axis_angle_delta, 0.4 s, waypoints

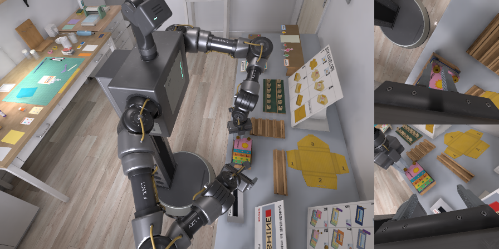R 442 -207 168, 34 62 -71, 87 -49 -1, 98. L 403 36 73, 0 0 -100, 94 35 0, 25. Base. Camera 397 -610 1018, -24 57 -79, 96 24 -12

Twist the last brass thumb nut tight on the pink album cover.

right position: 0.0 0.0 0.0
left position: -0.1 0.1 0.0; rotation: 0.00 0.00 1.00 40.2; gripper: 1.1
base: 0.0 0.0 0.0
